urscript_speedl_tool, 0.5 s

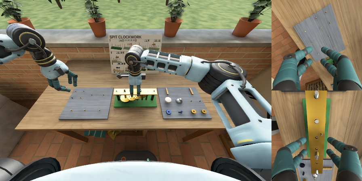R -3 426 337, 0 100 0, -1 0 100, 53, tips 19 -34 131, 19 35 131, -19 35 131, -19 -35 131. L -332 341 296, 0 100 0, 46 0 89, 21, tips 19 19 131, 19 -18 131, -19 -19 131, -19 18 131. Base. Head 0 52. Camera 551, 0 79 61, 100 0 0

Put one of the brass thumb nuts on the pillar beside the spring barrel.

speedl(in_tool([-0.111, -0.029, -0.059, 0.00, 0.00, 0.00]), a=5) # right
rq_move(215) # right
set_thumb([0.000, 0.019, -0.003]) # right
set_index([0.000, -0.022, -0.004]) # right
set_middle([0.000, -0.022, -0.004]) # right
set_ring([0.000, 0.022, -0.004]) # right
speedl(in_tool([0.000, 0.000, 0.000, 0.00, 0.00, 0.00]), a=5) # left
rq_move(205) # left
set_thumb([0.000, 0.000, 0.000]) # left
set_index([0.000, 0.000, 0.000]) # left
set_middle([0.000, 0.000, 0.000]) # left
set_ring([0.000, 0.000, 0.000]) # left
set_base([0.000, 0.000, 0.000])
set_head([0.00, 0.00])
